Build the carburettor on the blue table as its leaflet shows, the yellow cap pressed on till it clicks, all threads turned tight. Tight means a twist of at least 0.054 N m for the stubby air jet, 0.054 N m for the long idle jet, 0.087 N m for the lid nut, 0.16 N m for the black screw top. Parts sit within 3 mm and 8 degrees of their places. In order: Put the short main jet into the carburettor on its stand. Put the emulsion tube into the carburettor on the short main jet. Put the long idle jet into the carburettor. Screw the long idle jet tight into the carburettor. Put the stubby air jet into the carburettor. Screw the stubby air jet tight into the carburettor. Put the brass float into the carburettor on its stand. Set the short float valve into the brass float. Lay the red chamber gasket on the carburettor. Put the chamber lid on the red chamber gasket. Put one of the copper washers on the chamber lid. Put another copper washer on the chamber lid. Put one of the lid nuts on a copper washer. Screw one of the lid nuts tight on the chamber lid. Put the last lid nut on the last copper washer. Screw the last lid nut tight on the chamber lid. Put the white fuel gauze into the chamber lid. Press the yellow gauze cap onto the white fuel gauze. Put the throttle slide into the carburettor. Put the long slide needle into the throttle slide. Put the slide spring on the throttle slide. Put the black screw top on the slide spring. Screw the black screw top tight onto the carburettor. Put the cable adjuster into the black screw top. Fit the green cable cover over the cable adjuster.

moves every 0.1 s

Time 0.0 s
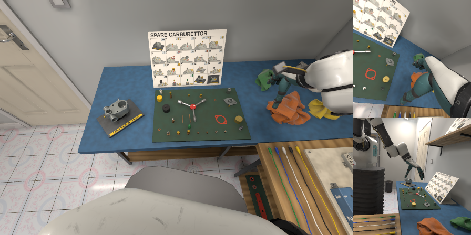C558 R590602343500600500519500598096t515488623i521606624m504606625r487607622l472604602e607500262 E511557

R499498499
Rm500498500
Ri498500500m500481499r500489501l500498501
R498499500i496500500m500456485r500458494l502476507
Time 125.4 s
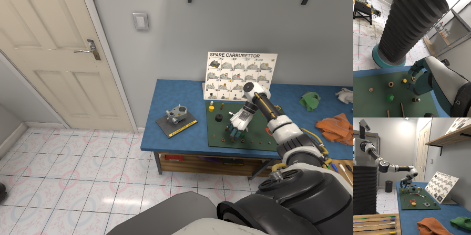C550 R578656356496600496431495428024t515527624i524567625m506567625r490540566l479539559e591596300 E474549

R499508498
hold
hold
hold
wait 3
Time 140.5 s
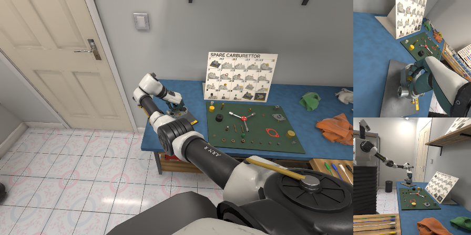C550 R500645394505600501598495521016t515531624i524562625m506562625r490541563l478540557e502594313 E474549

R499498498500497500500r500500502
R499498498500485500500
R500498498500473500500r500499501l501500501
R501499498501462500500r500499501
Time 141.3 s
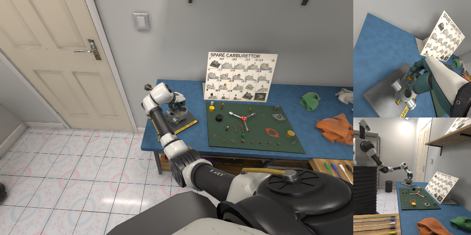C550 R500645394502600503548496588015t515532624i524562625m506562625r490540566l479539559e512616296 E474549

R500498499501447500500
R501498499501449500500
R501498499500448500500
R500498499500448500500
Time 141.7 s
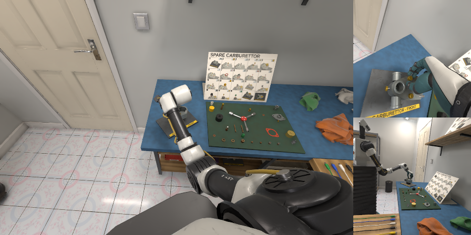C550 R500645394500600505477495597015t515532624i524562625m506562625r490540566l479539559e527621295 E474549

R500498500500448501500
R500498500500448501500
R500498500499448501500t500501500i500498500m500499500
R500498499499448501500t500504500i500495500m500496500
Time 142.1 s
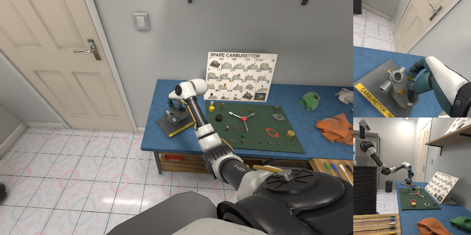C550 R500645394497600504418496557015t515532624i524562625m506562625r490540566l479539559e540615305 E474549

R500498500499449501500
R500497500499453501500t500503500i500495500m500496500
R500497500499461500500t499498500i500495500m500496500
R499498499499469500500i499499500m500496500
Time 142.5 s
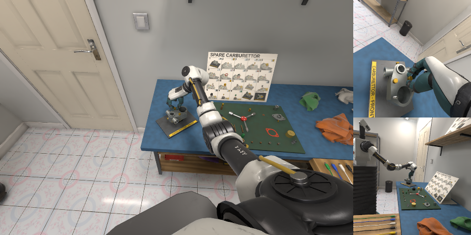C550 R500645395495600500400495496008t516534624i525557626m506558625r490540566l479539559e536600320 E474549

R499497498499482500500m500496500
R500497497500496500500m500496500
R501498498500513500500t500501500i500497499m501500500
R501498497500525500500t500507498i500495498m500498498r500500499
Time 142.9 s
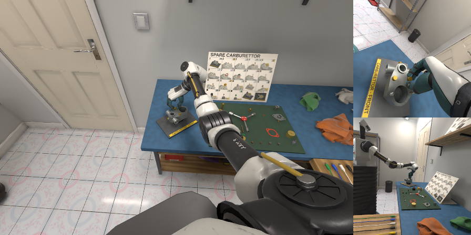C550 R500645394495600500401495487009t515532624i524557626m506555626r490540566l479539559e535597322 E474549

R501498497500535500500t501511497i499493498m500496497r500500497l500500497
R500499497500543500500t501512497i498493498m499494497
R500498497500550500500t502511497i498493498m499493497r500500497l501500497
R499498497500552500500t502511496i498492497m499492496r500500497l501501498
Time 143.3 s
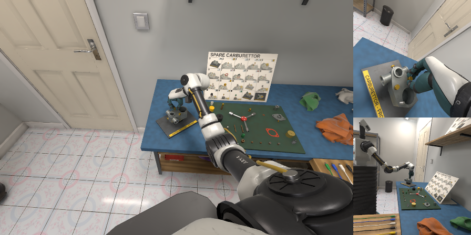C550 R500645394496600502409495542005t515536624i524556626m506556625r490540563l479540556e541612309 E474549

R499499498500553500500l501501498
R499499498500553500500r500500497l500500498
R499498498500553500500t502511497l500500498
R499498498500552499500r500501497l500500498
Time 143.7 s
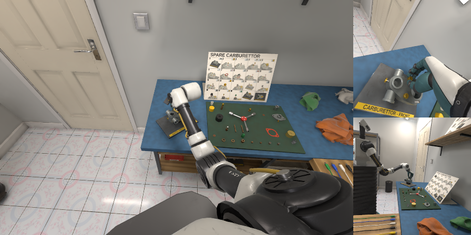C550 R500645394497600504461495592005t515536623i524555626m506556625r490540560l479540554e531621297 E474549

R498498498500552499500
R498499498500553499500m500493497r500501498l500501498
R498499498500553499500
R498499498500552499500r500501498
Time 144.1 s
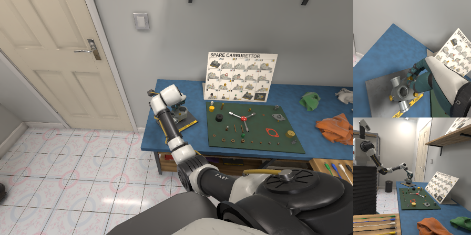C550 R500645394501600504532496595005t515536624i524556626m506555625r490541557l478541552e516618295 E474549

R498499499500552499500
R498499499500551499500
R498498499500548499500
R498498499499542499500
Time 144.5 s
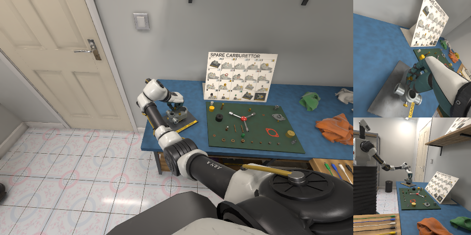C550 R500645395504600503586495551005t515535624i524555625m506555625r490542556l478541551e505605305 E474549

R498498499499535500500t501508497i499494498m500495498r500501500
R499498498500522500500t501503499i500498499m500498499
Rt500499500i500501500m500501500r500499500
Rt500497500i500504500m500503500r500499500
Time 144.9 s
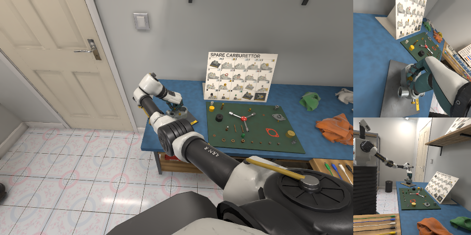C550 R500645394505600502598495520006t515534624i524556625m507556625r490542556l478541551e502594313 E474549

Rt500496500i500504500m500504500
Ri499503500
Rt501500500
Rt500501500
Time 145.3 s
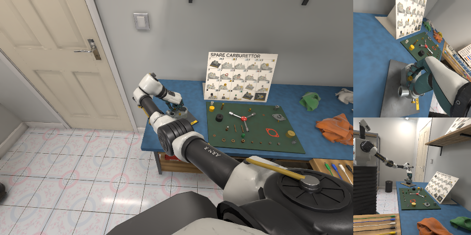C550 R500645394505600501598495520014t515531624i524560626m507560625r490542556l478541551e502594313 E474549

R500498499500493500500
R500498499500481500500
R500499498500470500500i500502500m500502500r500500502l500499501
R500498497500461500500r500498503l501498502
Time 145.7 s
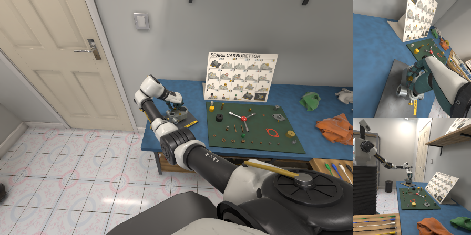C550 R500645394504600502591495542013t515532624i523560626m507561625r490542557l478541551e504602307 E474549

R500498497500454500500r500499506l501498505
R501498498501451500500t500499501r500499504
R501498499501449500500
R501498499501449500500r500500502l500500502
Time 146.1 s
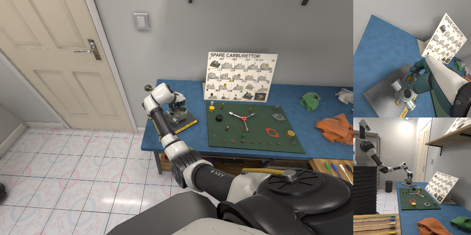C550 R500645394502600504544496590015t515531624i523562626m507562625r490540562l479539556e513616296 E474549

R501499499501449500500
R501498499501448500500r500500502l500500502
R500498499500447500500r500500502l500500502
R500499499500448500500
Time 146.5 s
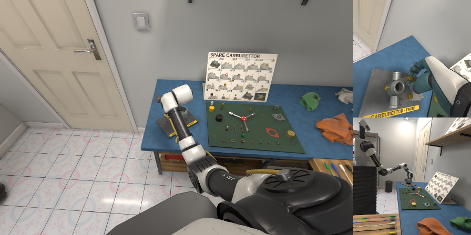C550 R500645394499600505473495596015t515531625i523562626m507562625r490540564l479539558e528621295 E474549

R500498499500448500500r500500502
R500498499499448501500
R500498500499448501500t500506500i500495500m500495500l500500501
R500498500499448501500
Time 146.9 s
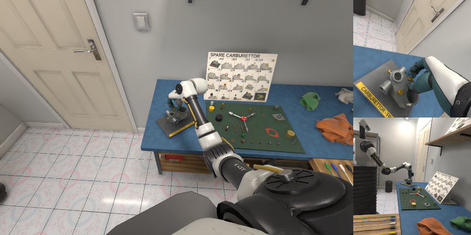C550 R500645394497600503416496553014t515532625i523561626m507561625r490540566l479539559e540615306 E474549

R500498500499449501500t500506500i500494500m500495500
R500498500499455501500t499500500i500494500m500495500
R500498500499463501500t499504498i500498499m500499499
R499498499499472500500t499510497i499496498m499497498r500500499l501500499
